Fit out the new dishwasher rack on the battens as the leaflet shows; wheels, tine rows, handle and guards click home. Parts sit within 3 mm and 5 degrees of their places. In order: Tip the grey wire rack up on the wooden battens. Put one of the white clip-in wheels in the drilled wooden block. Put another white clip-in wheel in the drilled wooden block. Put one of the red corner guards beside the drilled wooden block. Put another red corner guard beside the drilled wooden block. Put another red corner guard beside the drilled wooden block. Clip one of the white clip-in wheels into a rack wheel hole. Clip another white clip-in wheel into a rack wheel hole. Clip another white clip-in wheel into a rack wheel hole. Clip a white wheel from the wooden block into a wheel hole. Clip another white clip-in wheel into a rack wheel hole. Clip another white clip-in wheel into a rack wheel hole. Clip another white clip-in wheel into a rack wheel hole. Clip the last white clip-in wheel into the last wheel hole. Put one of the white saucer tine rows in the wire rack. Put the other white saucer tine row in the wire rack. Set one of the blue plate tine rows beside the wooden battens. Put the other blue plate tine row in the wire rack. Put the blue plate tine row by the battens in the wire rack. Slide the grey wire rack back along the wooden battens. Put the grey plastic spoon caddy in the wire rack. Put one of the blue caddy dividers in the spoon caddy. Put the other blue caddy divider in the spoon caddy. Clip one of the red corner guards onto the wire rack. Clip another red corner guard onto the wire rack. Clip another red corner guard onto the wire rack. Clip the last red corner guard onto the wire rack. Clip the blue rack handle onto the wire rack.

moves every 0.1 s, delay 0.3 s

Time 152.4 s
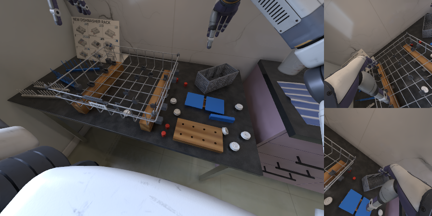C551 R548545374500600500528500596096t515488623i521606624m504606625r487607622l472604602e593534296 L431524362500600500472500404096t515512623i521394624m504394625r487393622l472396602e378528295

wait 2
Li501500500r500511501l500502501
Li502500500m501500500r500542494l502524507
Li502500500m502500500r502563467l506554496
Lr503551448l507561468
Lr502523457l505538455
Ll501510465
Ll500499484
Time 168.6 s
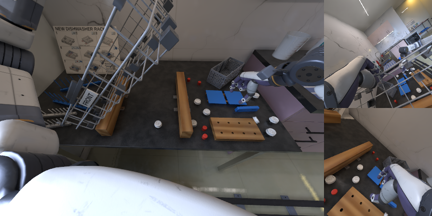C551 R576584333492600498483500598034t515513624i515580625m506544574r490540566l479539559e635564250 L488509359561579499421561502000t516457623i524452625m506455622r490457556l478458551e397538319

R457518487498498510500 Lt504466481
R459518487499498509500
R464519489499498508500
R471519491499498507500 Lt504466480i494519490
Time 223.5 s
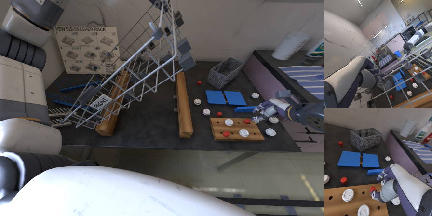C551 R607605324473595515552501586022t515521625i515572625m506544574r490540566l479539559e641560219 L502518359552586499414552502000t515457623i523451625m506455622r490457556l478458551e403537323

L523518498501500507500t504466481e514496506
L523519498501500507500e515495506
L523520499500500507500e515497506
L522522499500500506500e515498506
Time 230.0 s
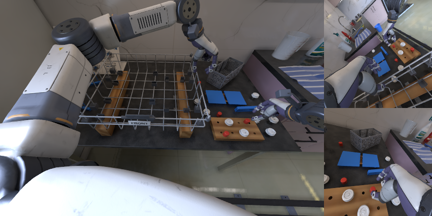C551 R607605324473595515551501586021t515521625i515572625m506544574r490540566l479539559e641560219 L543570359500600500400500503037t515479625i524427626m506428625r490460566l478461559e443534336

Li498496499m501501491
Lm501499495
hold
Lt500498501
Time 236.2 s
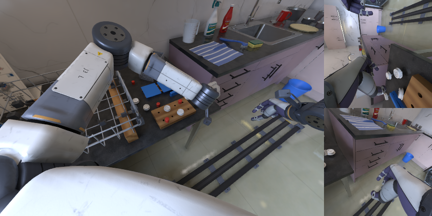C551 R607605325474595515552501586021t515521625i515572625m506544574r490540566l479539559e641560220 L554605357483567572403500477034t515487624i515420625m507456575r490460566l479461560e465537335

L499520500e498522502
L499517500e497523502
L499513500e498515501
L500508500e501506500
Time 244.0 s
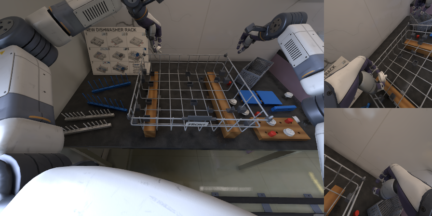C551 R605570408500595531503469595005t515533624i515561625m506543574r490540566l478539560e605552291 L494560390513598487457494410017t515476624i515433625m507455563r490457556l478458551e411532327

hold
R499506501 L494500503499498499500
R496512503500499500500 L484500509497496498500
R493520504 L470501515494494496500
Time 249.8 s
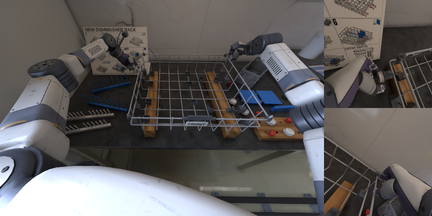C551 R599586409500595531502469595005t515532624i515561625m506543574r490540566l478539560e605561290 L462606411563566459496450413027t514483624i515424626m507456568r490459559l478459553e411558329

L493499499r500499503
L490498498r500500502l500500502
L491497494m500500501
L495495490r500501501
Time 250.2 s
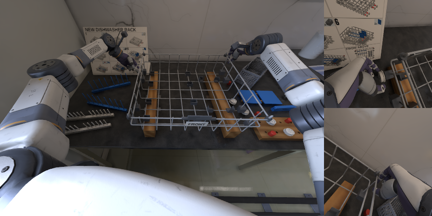C551 R599586409500595531502469595005t515532624i515561625m506543574r490540566l478539560e605561290 L461606411563566459496450413027t515483624i515424626m506457573r490459563l478461558e410558328

L499493488t500495499i500505499r500501501l501500500
L501494490t501483497i501517497m500500498r500501499l501500498
L502496493t500493499i500507499m500500499r500501500l500500499
L503499497t501482496i502518495m500500497r500500498l500500498
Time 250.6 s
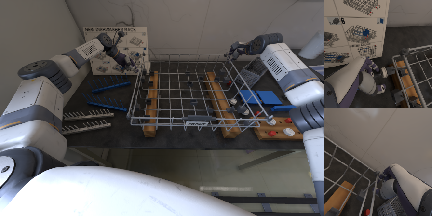C551 R599586409500595531502469595005t515532624i515561625m506543574r490540566l478539560e605561290 L458604407563566459496450413027t515483624i515424626m506457574r490459565l478461560e406558326

R498500501 L504500499t499508502i499492502m500500501r500500501l500500501
R496500500 L505500499i499490502m500500502
R493500500 L506499499i498486503r500500502
R491500500t501500500 L510499498i499489501e501495501
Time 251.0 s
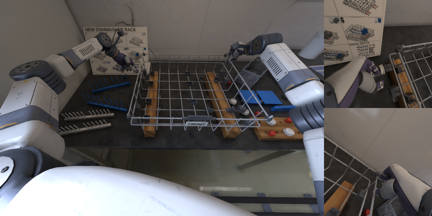C551 R599586409500595531502469595005t515532624i515561625m506543574r490540566l478539560e605561290 L459602405563566459496450413008t516470622i516437623m506457572r490460565l478461558e402557324

R488500501 L513498497500501499500i500491501e502497502
R486501501500499500500t504499500 L516498497i500492501e503499502
R483501502i500499500 L517498497i501495501
R482501502t506499501 L518499496
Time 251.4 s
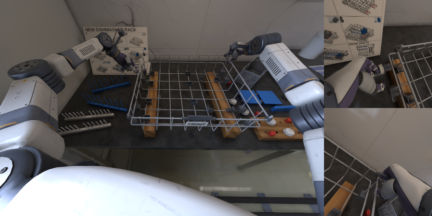C551 R598586409500595531502469595005t512533624i515562625m506543574r490540566l478539560e605561290 L460603405563567460497450413021t515479625i514430625m506457574r490460566l479461560e402556324

R481500502t507498501 L519499497i502498501
R480501503t509498501
R480501503t510498501 Li503501501
Ri501497499
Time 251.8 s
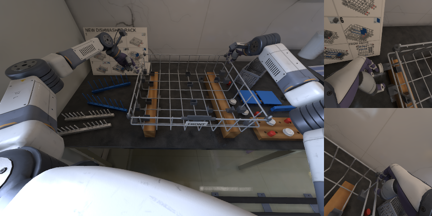C551 R598586409501595531503469595004t510533624i515563626m506543574r490540566l478539560e605561290 L461602404563568461500450413024t515480625i513423625m506457574r490460566l479461560e401556324

Rt512498501 L517501497i503503501
R480501503t512497501 L516501497i504503501
R484501503t513497501i501497500 L512501498i504504501
R488501503t513498501 L507502499i504505501
R496501502t513498501 L500503500
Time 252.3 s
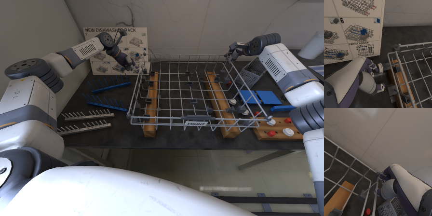C551 R598586409501595531503469595005t511533624i515562625m506543574r490540566l478539560e605561290 L461602404562568462501450413025t515480625i513423625m506457574r490460566l479461560e401555324

R502501501t513499500 L494503501i504505501
R506501501i500498499 L491503502i503504500
R506500501i499500500 L490501502
R504500500t504500500i500502500 Li498499499
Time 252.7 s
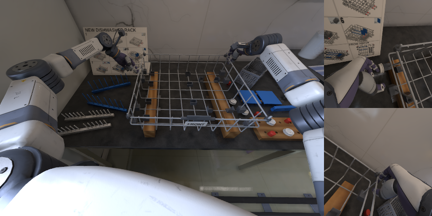C551 R599586409500595531501469595006t517531625i516560626m506543574r490540566l478539560e605561290 L460602405563567460498450413023t515480625i516426626m506457574r490460566l479461560e402556324

Ri500502500
Rt492501500
Rt489501500 Li499499500
hold
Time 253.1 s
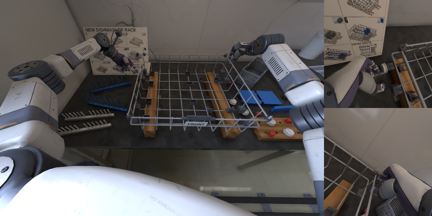C551 R601586409500595531501469595006t526531625i516560625m506543574r490540566l478539560e605561290 L457603405563566459496450413022t515480625i517428626m506457574r490460566l479461560e402557324

Rt496501500
L500501501t501503500i500497500
L501502503
L502503505t500502500
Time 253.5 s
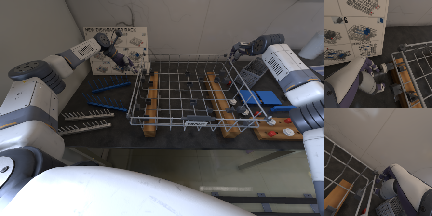C551 R601586409500595531501469595005t516532625i516561625m506543574r490540566l478539560e605561290 L457603405563566459496450413022t515480625i515427626m506457574r490460566l479461560e402557324

L503505509
L505506511
L507507511
L507506510
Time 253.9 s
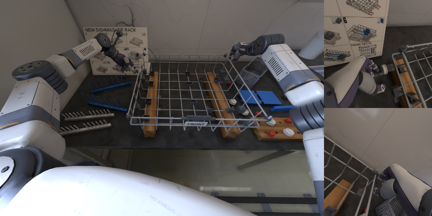C551 R601586409500595531501469595005t516532625i516561625m506543574r490540566l478539560e605561290 L457604407563566459496450413026t515482625i515424626m506457574r490460566l479461560e404557325

L508503506
L508501502
L507500500
L505500500
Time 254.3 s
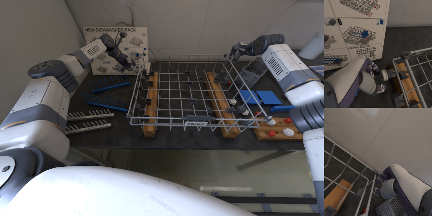C551 R601587409500595531501469595005t516532625i516561625m506543574r490540566l478539560e605561290 L460606411563566459496450413026t515482625i515424626m506457574r490460566l479461560e410559328

hold
hold
Lt500494500i500505500
hold
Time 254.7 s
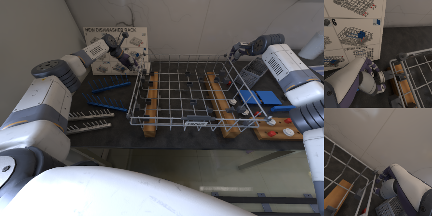C551 R601586409500595531501469595005t516532625i516561625m506543574r490540566l478539560e605561290 L463607411563566459496450413026t515482625i515424626m506457574r490460566l479461560e412559329

Lt500494500i500506500
Lt500495500i500506500
Lt500500499i500506500
Lt500496499i500504499
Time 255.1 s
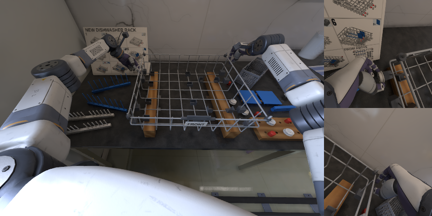C551 R601586409500595531501469595005t516532625i516561625m506543574r490540566l478539560e605561290 L463606411563566459496450413021t515478625i515428626m506457574r490460566l479461560e412559329

Lt501489497i501510497m500500498r500500498l500500498
Lt501482496i502516495m500500497r500500497l501500497
Lt501482495i502516495m500500497
Lm500500497r500500497l501499497
Lt501483496i502516496m500500497r500500497
L498500501t501486497i502514497m500500497l500500498
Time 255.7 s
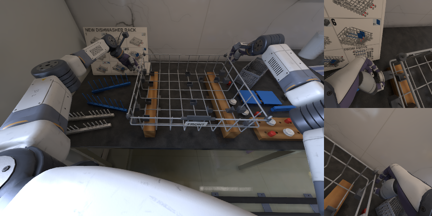C551 R601587409500595531501469595005t516532625i516561625m506543574r490540566l478539560e605561290 L463607411563566459496450413016t515475624i515432625m506457573r490460564l479461558e412559329

L497500501t500491498i501509498m500500497r500500497l500500498
L496500500t500492498i501508498m500500497l500500498
L495500500t500489498i501509498m500500497r500499497l500499498
Lt500488497i501512497m500500497l500499498
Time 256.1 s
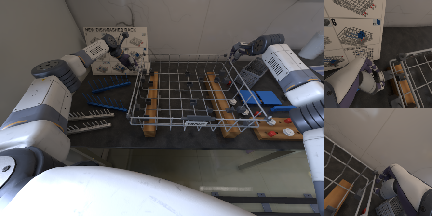C551 R601586409500595531501469595005t516532625i516561625m506543574r490540566l478539560e605561290 L463607411563566459496450413016t515475624i515432625m506457569r490460561l479460555e412559329

Lt500486497i502513497
Lt500484496i502515496m500499498r499499499l500499499
Lt500483495i502517495l500499499
R500499500 Lt500488497i501512497r500499499
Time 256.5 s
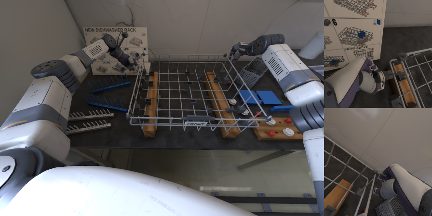C551 R601587409500595531501469595005t516532625i516561625m506543574r490540566l478539560e605561290 L462607411563566459495450413016t516475624i515431625m506457566r490459558l479460553e412559329

R500495500 Lt500497499i500503499m500501501r501500500
R501490500 Lt500502500i500498500r501501501l500501501
R502483500 Lt500503500i500496500r500501501
R503477500 L498499500t499505500i500494500
R503472500 L501500500t499506500i500494500m500500505r499500503l501502502
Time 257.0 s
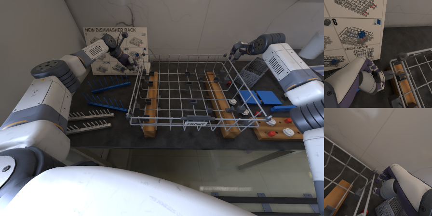C551 R601585409500595531501469595005t516532625i516561625m506543574r490540566l478539560e605561290 L462607411563566459495450413017t516476624i515431625m506456564r491458557l478458551e412559329

R503473500 L501500499t499504500m500500506r500501504l501502503
R501478500e498484502 L499500499i500499500m500500506l501501505e498500499
R500485500 L496500500m500500505r500499504e499496501
R500492500 L491498500m500500504r500499504l500500503e498496501
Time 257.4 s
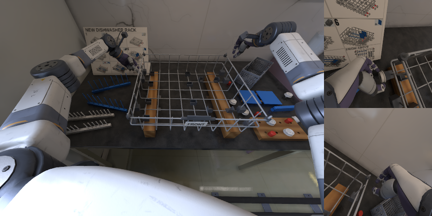C551 R603575409500595531501469595005t516532625i516561625m506543574r490540566l478539560e604556291 L462606411563566459496450413026t516482624i515425625m506457567r490460559l478460553e412559329

L486495500
L483490500l500500502
L484483499501501502500t500504500i500495500r500501501
L490473498504504504500
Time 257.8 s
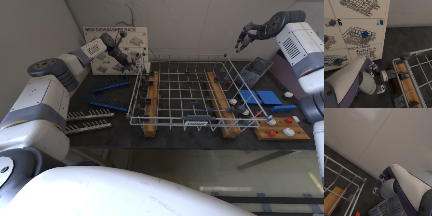C551 R603569409500595531501469595005t516532625i516561625m506543574r490540566l478539560e604551292 L459605411563566459496450413027t515483624i515424625m506457573r490459564l479461558e411558329

L499464495506506506500
L510457494508508509500
L516454493509509511500
L519452492510510511500e501471499
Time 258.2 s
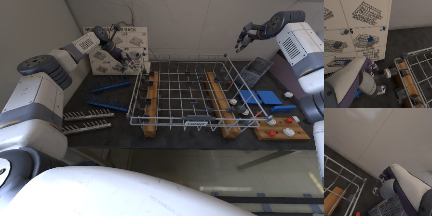C551 R603569409500595531501469595005t516532625i516561625m506543574r490540566l478539560e604551292 L454597410559570459494453412032t515486624i515420625m506457574r491460566l479461559e408554327

L519453491510510511500
L521457490510510511500
L525464489510510511500
L532477486510510511500
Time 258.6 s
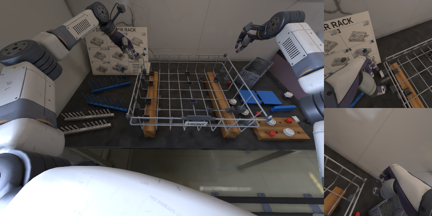C551 R603570409500595531501469595005t516532625i516561625m506543574r490540566l478539560e604551292 L459577408542583463489465407033t515486624i515419625m506457574r491460566l479461559e406544326

L539490483510510512500
L543501481510510512500e510490502
L546506479510510511500e513490504
L547508478510510511500e516491505
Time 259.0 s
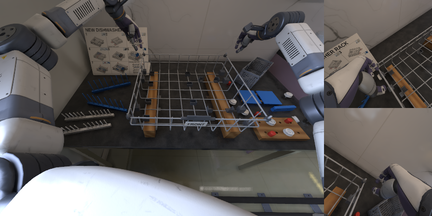C551 R603570409500595531501469595005t516532625i516561625m506543574r490540566l478539560e604551292 L469565403524592471481475405033t515486624i515419625m506457574r491460566l479461559e409535326

L547508479510510511500e522491507
L544508480509509510500
L540507481508508509500
L529506486506506507500
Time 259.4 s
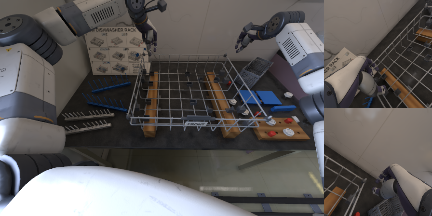C551 R603570409500595531501469595005t516532625i516561625m506543574r490540566l478539560e604551292 L490567394501599485469486406033t515486624i515419625m506457574r491460566l479461559e415531328

L518504491504504504500
L508502496
hold
L499500501500500500500
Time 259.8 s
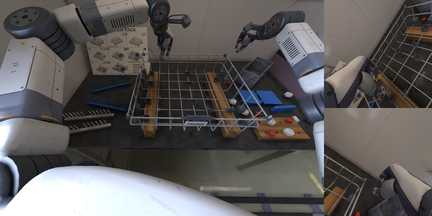C551 R603570409500595531501469595005t516532625i516561625m506543574r490540566l478539560e604551292 L504570388488599497460492409033t515486624i515419625m506457574r491460566l479461559e424528331

hold
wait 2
B501497498
B503490491
B506480482
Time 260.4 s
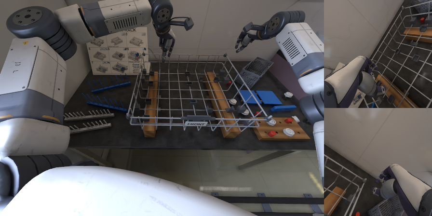C551 R603569409500595531501469595005t516532625i516561625m506543574r490540566l478539560e604551292 L505570387487599498459493409033t515486624i515419625m506457574r491460566l479461559e426528331

B509470473
L505500499 B512461465
B515454459
B519448453
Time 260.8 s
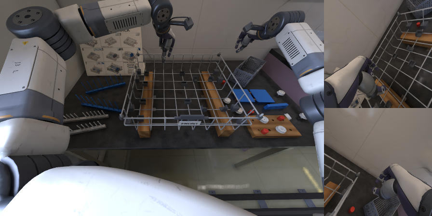C551 R603569409501595531501469595005t516532625i516561625m506543574r490540566l478539560e605551292 L506570387488599498459493409033t515486624i515419625m506457574r491460566l479461559e427528331

B523444449
B526441446
B530440445
B532443445
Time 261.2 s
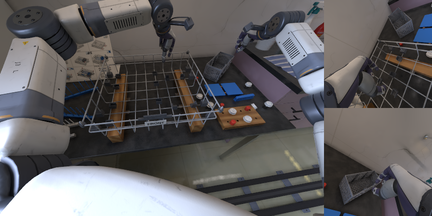C551 R603569409500595531501469595005t516532625i516561625m506543574r490540566l478539560e600551293 L506570387488599498459493409033t515486624i515419625m506457574r491460566l479461559e421528329

B533445446
B534450449
B532457454
B529462459
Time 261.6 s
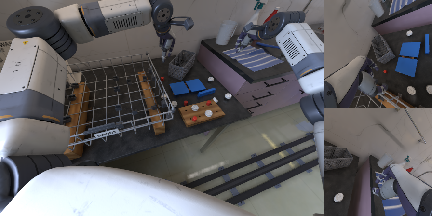C551 R603570409500595531501469595005t516532625i516561625m506543574r490540566l478539560e599551293 L506570387487599497459492409033t515486624i515419625m506457574r491460566l479461559e420528328

B525470466
B521478473
B514486482
B507493491
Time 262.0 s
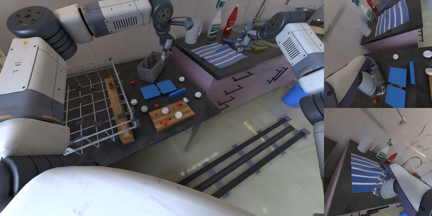C551 R603570409500595531501469595004t516532625i516561625m506543574r490540566l478539560e600551292 L505570387487599497459492409033t515486624i515419625m506457574r491460566l479461559e422528329

hold
hold
hold
hold
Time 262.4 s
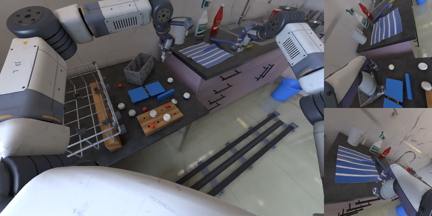C551 R603570409500595531501469595004t516532625i516561625m506543574r490540566l478539560e603551291 L505570387487599497459492409033t515486624i515419625m506457574r491460566l479461559e425528331

hold
hold
hold
hold
